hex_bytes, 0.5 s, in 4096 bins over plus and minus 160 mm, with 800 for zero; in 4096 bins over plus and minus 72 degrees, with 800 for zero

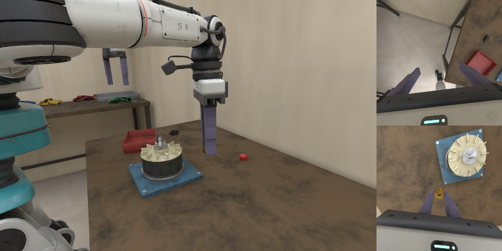R 42 192 443, 1 100 0, -12 0 99, 31. L -351 54 968, 0 100 0, 78 0 -63, 128. Base. Camera 292, -1 29 96, 100 5 0

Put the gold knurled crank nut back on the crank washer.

C67A74607800807898FFA800800800800800800000800800800
